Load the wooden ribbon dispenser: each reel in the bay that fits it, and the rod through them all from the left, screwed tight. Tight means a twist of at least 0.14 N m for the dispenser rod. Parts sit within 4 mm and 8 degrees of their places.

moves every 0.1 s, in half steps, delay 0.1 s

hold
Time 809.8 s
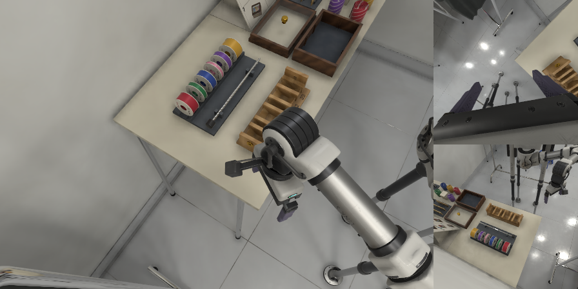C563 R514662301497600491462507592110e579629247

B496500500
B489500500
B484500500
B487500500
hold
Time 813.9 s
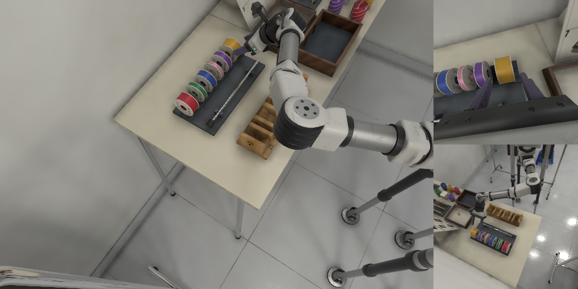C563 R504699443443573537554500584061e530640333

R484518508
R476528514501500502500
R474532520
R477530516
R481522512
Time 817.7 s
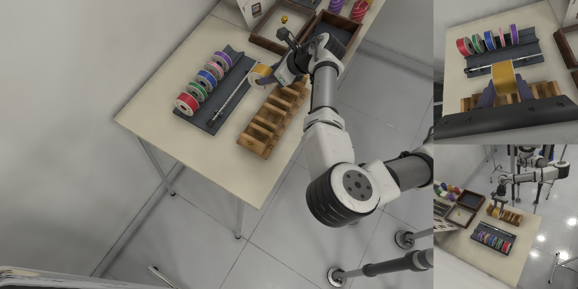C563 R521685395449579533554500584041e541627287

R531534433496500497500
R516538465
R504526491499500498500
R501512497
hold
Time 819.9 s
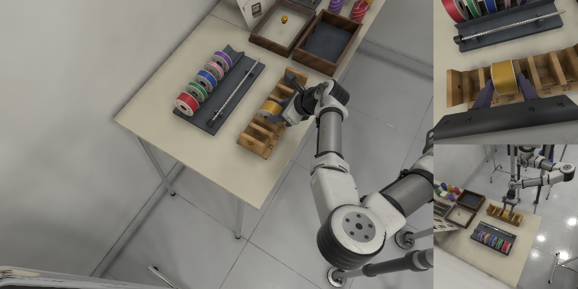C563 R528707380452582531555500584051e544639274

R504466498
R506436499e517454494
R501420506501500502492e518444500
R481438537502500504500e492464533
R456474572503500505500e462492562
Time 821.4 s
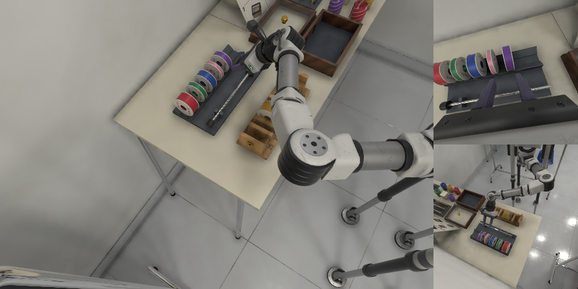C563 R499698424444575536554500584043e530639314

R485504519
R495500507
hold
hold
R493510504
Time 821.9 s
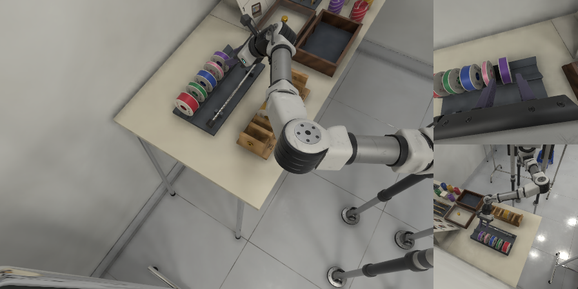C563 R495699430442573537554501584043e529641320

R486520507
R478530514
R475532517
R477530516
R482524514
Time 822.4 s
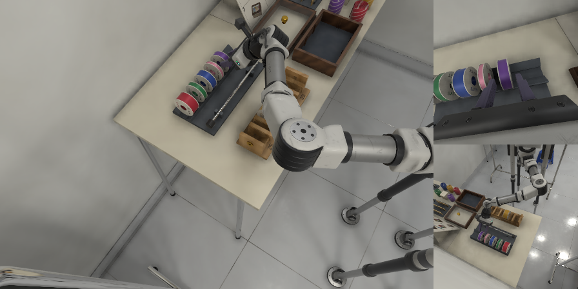C563 R491705433442573537554501584043e528645322

R489514505
R496504502
hold
R500498500500500500460
R500500500500500500460
R500500500500500500460
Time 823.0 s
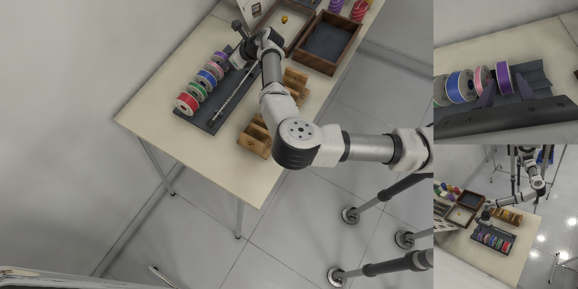C563 R489708434442573537554501584043e528647324

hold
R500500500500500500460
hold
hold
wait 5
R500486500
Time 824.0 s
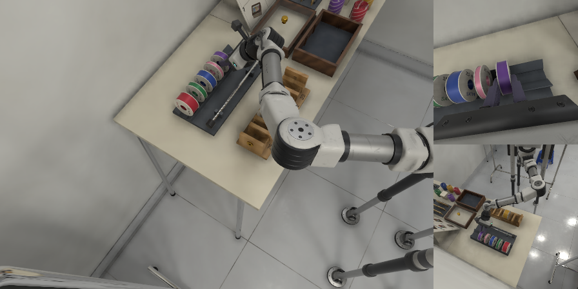C563 R489708434442573537554500584022e528647324

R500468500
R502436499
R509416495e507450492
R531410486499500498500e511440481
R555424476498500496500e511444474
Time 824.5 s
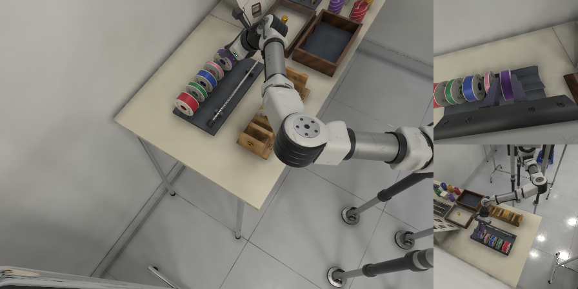C563 R489696434442573537554500584023e529641323

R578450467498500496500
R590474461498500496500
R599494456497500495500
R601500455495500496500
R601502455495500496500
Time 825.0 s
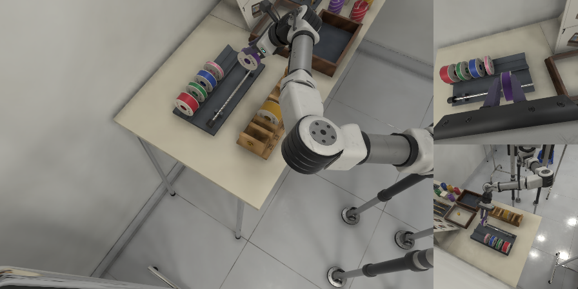C563 R509685425445575536555500584022e532631315

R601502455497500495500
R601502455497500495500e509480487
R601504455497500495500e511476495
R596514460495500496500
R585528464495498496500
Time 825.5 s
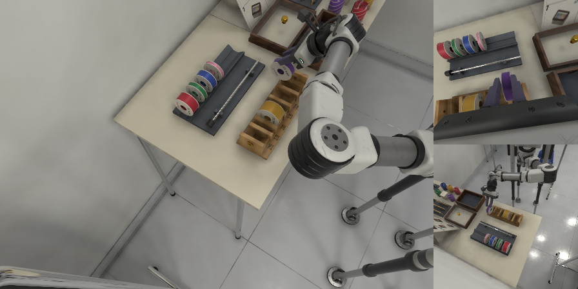C563 R537685413448578534555500584022e534626311

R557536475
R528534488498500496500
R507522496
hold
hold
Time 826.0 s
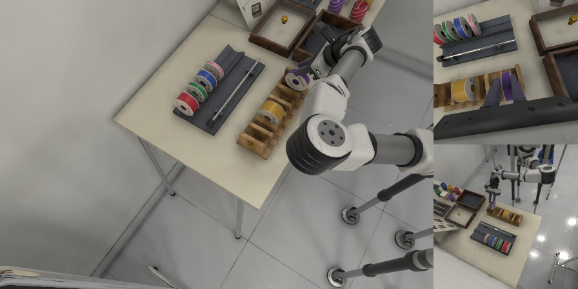C563 R547692409449580533554500584022e533627313

hold
R491498505
R483496511
R481506512
R485518510
R491526505
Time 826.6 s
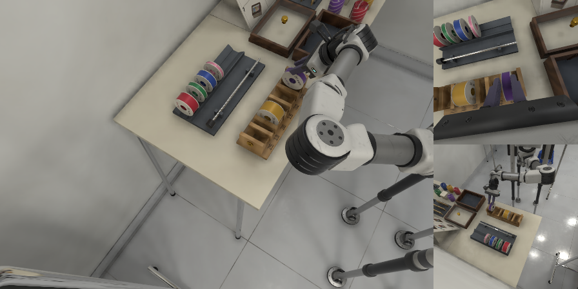C563 R544692411449580532554501584022e533627313

R496528502
R500528500
R501522502500500500510
R501514502
hold
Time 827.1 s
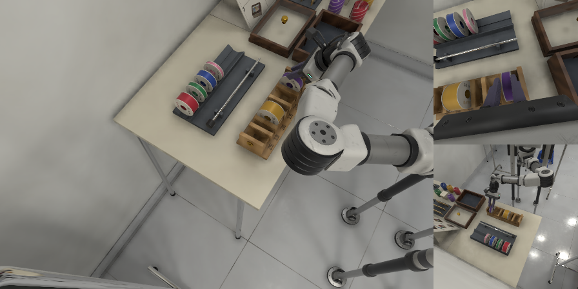C563 R543699411449580532554501584022e532631315

hold
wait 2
R503486496
R504468495
R504438494501500502500
R497424495e511476477
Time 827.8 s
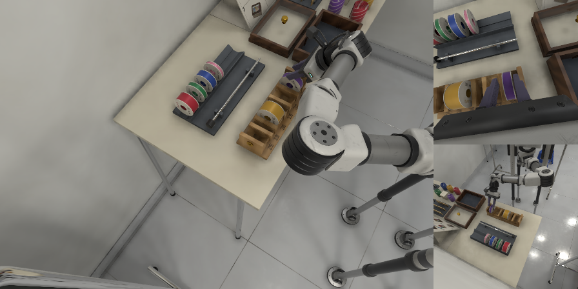C563 R543696411449580532554500584032e532630314

R463446503501500502500e503498471
R423484512504500503500e499518471
R397514519505500504500
R395524518503500505500
R395530519503500505500
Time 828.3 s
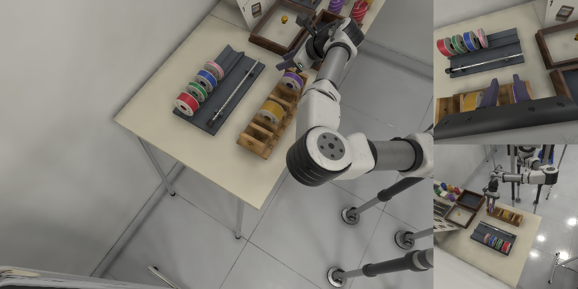C563 R531687412448578534554500584032e533630308

R395530519503500505500
R395532519505500504500
R395530519505500504500
R399530518503500505500
R406526519503500505500e494522510
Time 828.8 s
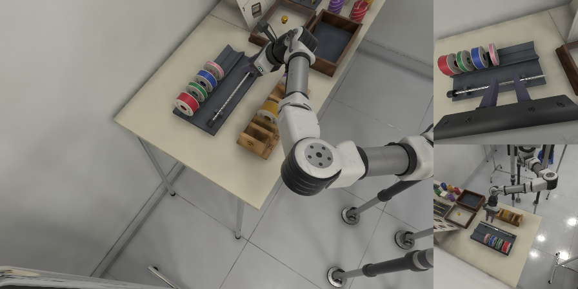C563 R505695417445575536554500584032e531639307

R429522514
R454514510502500504500
R478508505
hold
hold
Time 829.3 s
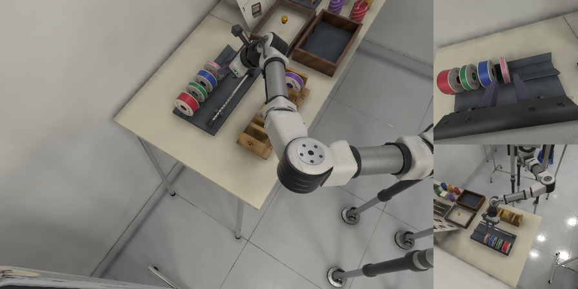C563 R489699420443573536554501584032e530643310

hold
R494508505
R487518509
R478528514
R474532515
R477530516
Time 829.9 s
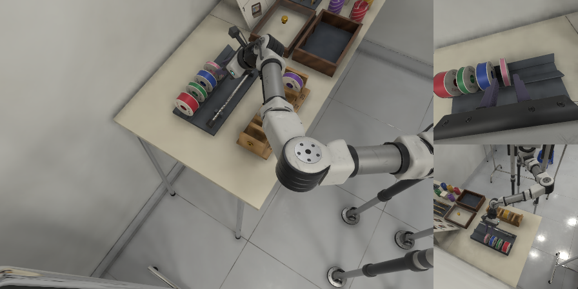C563 R486702421443573537554500584032e529645312

R484524513
R490512507
hold
R499500498502500499500
R502500499502500499468
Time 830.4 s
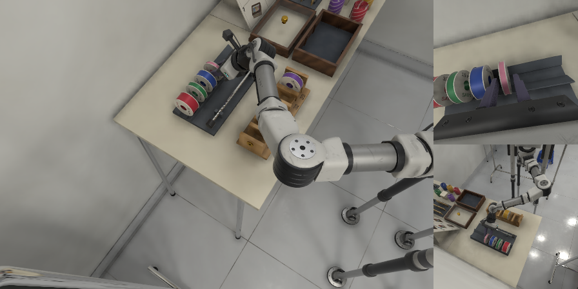C563 R482707424442573537554501584032e529649315

R500500500
hold
hold
hold
hold
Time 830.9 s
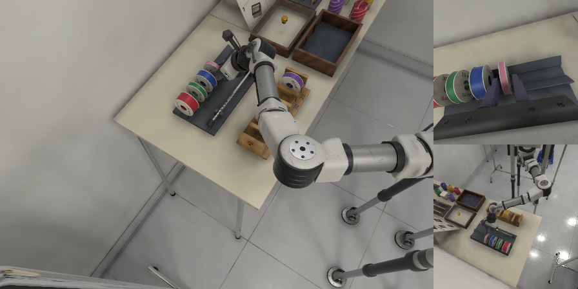C563 R482707424443573537554500584021e529649314

hold
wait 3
R500486500
R500466500
R503434496
R508412489e509444487
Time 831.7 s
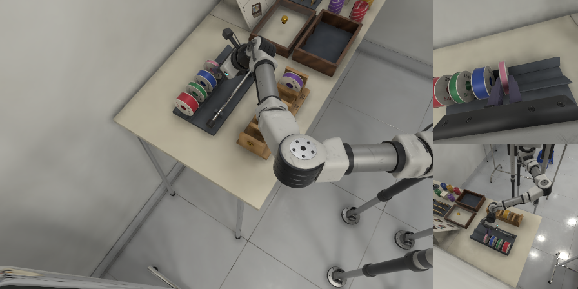C563 R482706424443573537554500584012e529647314

R522410469497500499500
R538424447496500497500
R552452426497500495500
R560478416497500495500
R566496408497500495500
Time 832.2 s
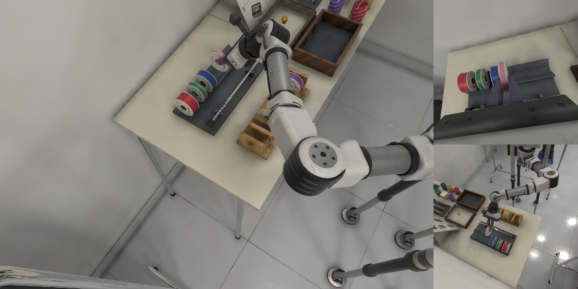C563 R489685414444574536554500584012e533635304

R567502407495500496500
R567502407495500496500
R567502407497500495500e549484415
R566502408497500495500
R566504408497500495500
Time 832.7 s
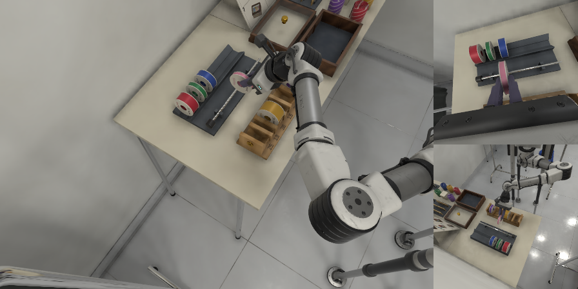C563 R506685391446577534554500584012e542631281

R564514414497500495500
R558526424497500495500
R539536449
R519536475
R505524493499500498500
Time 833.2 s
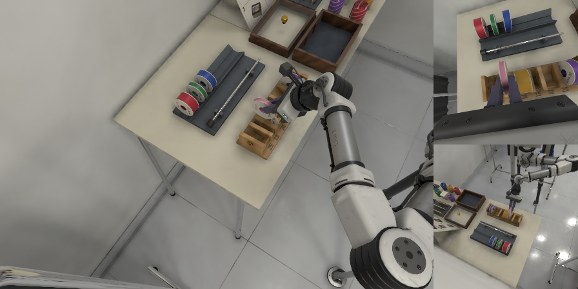C563 R521689372449580533554500584012e555632263

hold
hold
hold
R500514500
R500530500
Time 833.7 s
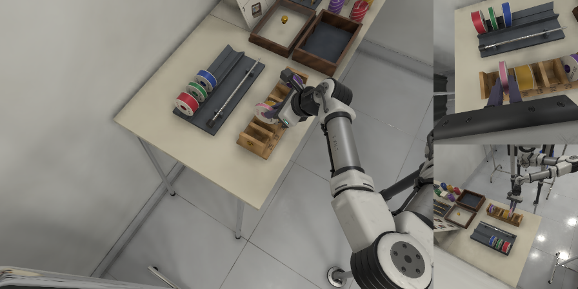C563 R522692371450580532554500584012e556633262

R500542500
R500546500
R500544500
R499540498e493518504
R502534499
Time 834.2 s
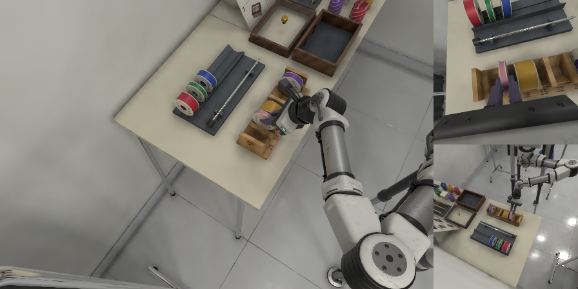C563 R521703371450580533554500584012e553640263

R502528499500500500510
R500516500
R500506500
hold
hold
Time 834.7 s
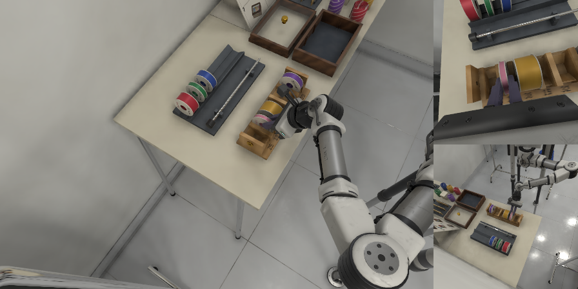C563 R522707371450580533554500584016e552642263

hold
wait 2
R502486499
R503468496
R504440495
R501424502500500500526
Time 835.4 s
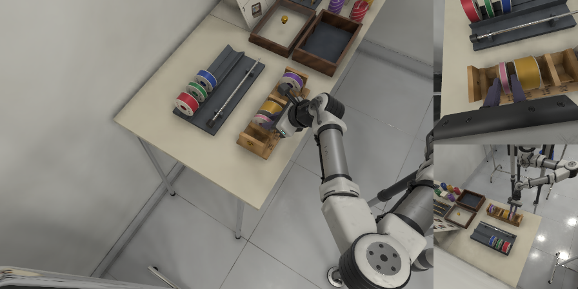C563 R522705370450580533554500584022e553641263

R478438527501500502500
R447468554502500504500e462484549
R426498571503500505500e445502564
R422510576503500505500e443514569
R422514576503500505500e446522570
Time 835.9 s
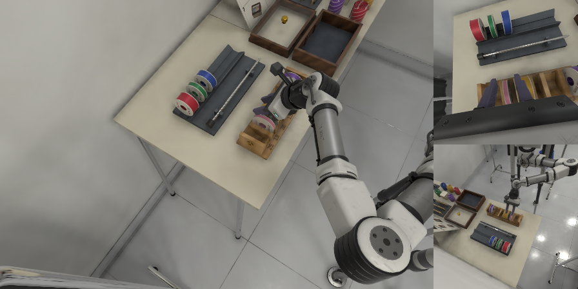C563 R513693379448579533554500584044e548634270

R422516576503500505500e451524572
R422518576505500506500e458524571
R424516575505500506500
R424516572503500505500
R431516567503500505500
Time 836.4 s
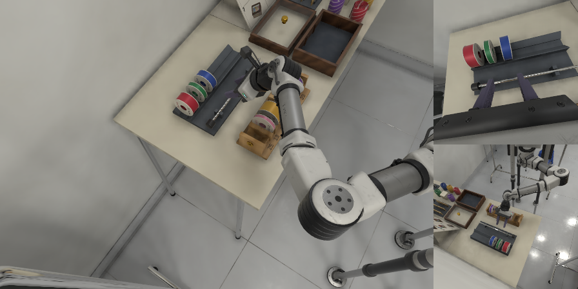C563 R496697396445576535554500584048e536640288

R446512552
R465508533502500504500
R483504515
hold
hold
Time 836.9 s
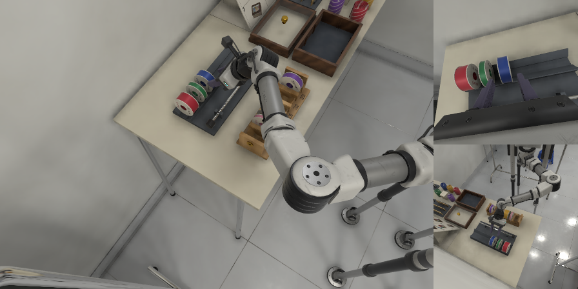C563 R482699409443574536554500584048e532644300

hold
R493508504
R486518507
R478530514
R473534518
R477530516
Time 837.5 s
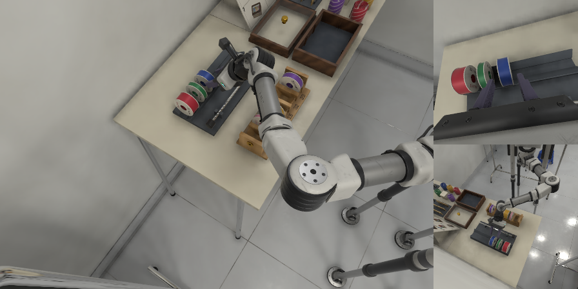C563 R479703411443574536554500584048e531647302

R481522512
R489512505
hold
R500500500
R500500500502500499460
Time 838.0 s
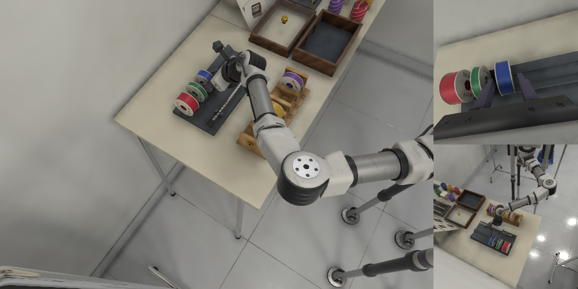C563 R475708413443574536554500584048e530650306

R500500500502500499460
R500500500500500500460
hold
R500500500500500500460
R500500500500500500472
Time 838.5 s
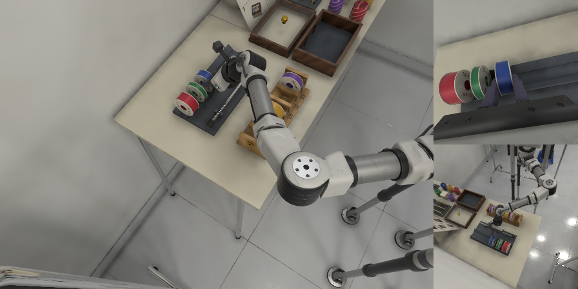C563 R475708413443573537554500584028e530650305

hold
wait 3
R500484500
R500466500
R503434496e505458493
R508414489e510442488
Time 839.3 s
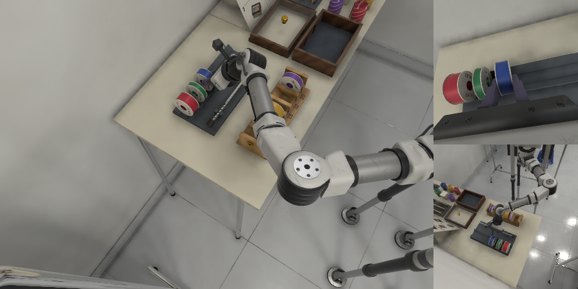C563 R475706413443573537554500584027e530649305

R521408471
R540424451498500496500
R555452432
R564478418497500495500
R568496414497500495500
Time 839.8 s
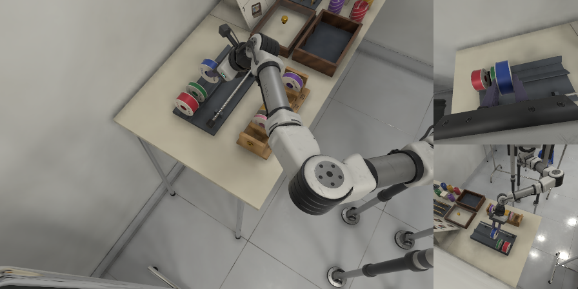C563 R483686404444574536554500584027e535636295

R569500411495500496500
R572502412495500496500
R571502410497500495500
R571502410497500495500e564488418
R569504411497500495500
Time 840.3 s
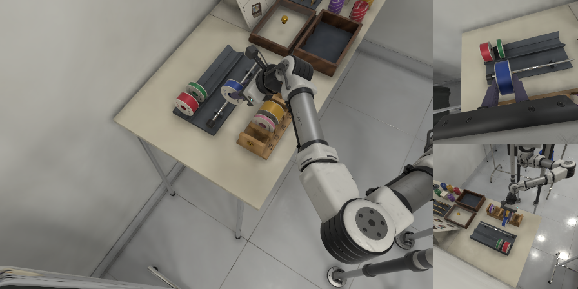C563 R499685385446577535554500584027e547633273

R566514417497500495500
R559526427497500495500
R540536451
R520536477
R505524493499500498500
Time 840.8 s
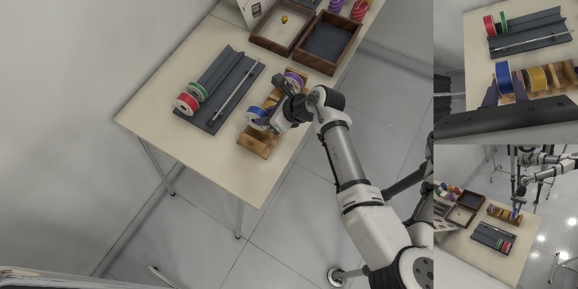C563 R515688364449580533554500584027e562634256

hold
hold
hold
R500514500
R501530502
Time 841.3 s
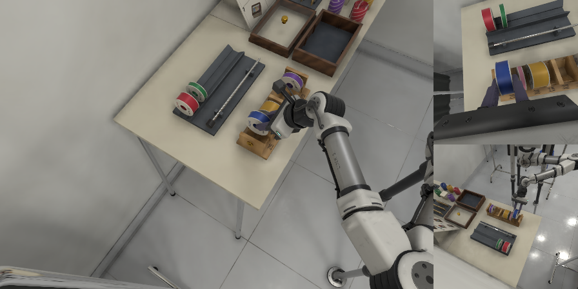C563 R516692362450580533554500584027e563635255

R501542502
R500546500
R500544500
R500540500e492522502
R500534500e494518501
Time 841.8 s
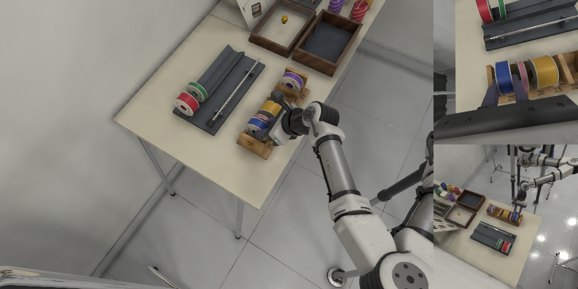C563 R516702363450580533554500584027e560641255

R502528499500500500510e496512505
R502518499e498510501
hold
hold
hold
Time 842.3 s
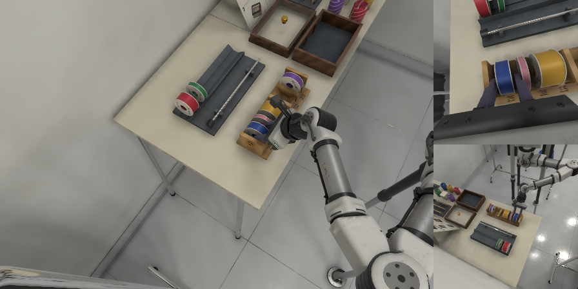C563 R517708363450580533554500584037e560644256

hold
R502486499
R504468498
R507440496
R503424501
R474438524501500502500
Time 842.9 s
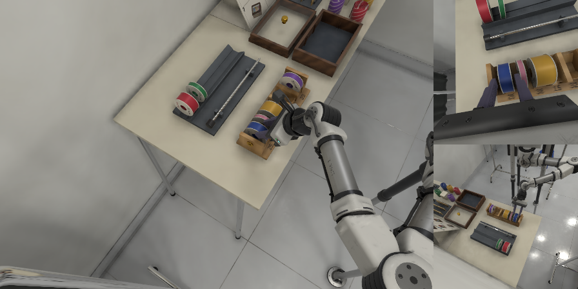C563 R517699362450580533554500584037e561641255

R442468550502500504500e454484546
R422496567503500505500e436502559
R418510569503500505500e436514564
R418514569505500504500e440522567
R418514569505500504500
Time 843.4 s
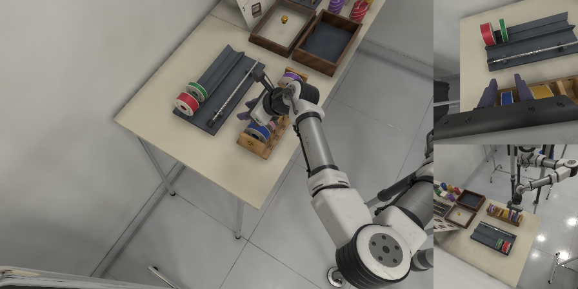C563 R502694375447578534554500584037e551637266

R419516570504500507500
R419518570504500507500
R420516568503500505500
R425514560503500505500
R445512546
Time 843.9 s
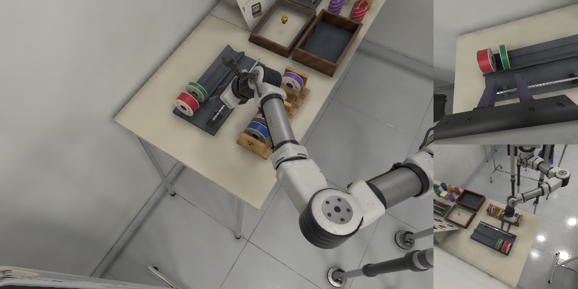C563 R481698393444575536554500584037e538643283

R464508530502500504500
R483504515
hold
hold
hold
R493508504
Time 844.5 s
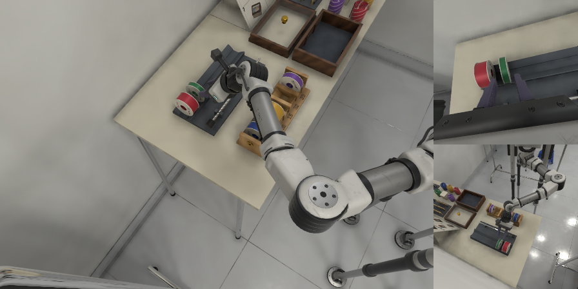C563 R475699398443573537554500584037e534647291

R487518509
R478528514e492510520
R474532515
R476530514
R482524514
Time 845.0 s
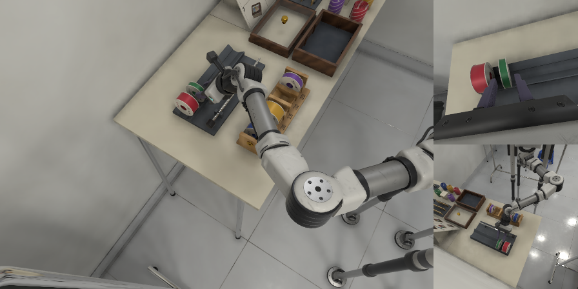C563 R471703400443573537554500584037e533649294

hold
R496504502
hold
R500500500502500499463
hold
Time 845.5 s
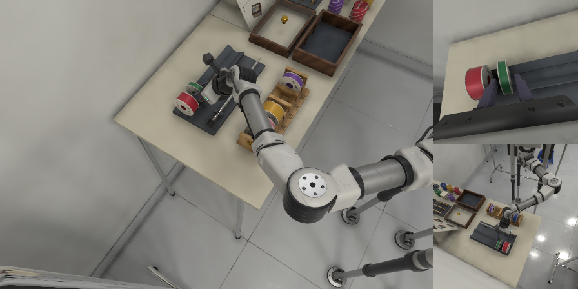C563 R468707402443573537554500584037e532651297

R500500500500500500500
hold
hold
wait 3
R500484500
R500464500
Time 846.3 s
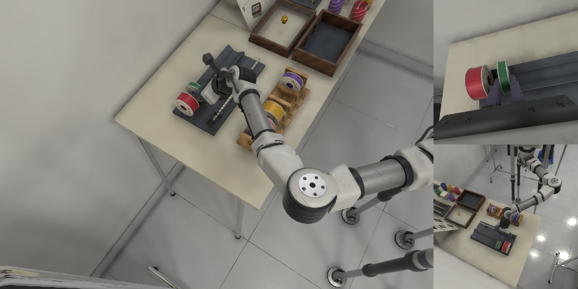C563 R468707402443573537555500584017e532651297

R504432500
R513412498
R538410492499500498500
R565424487498500496500
R590454483497500495500e520452469
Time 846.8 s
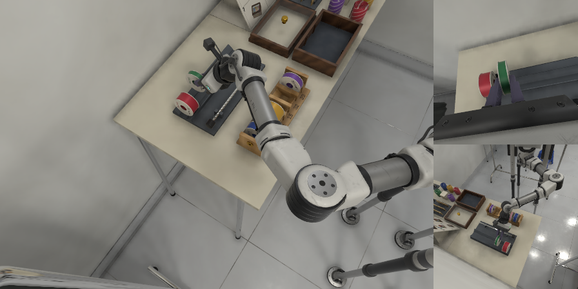C563 R470693402443573537555500584017e534642295

R605478481497500495500
R610496478495500496500
R612502477495500496500
R613502479496500493500
R615502480496500493500
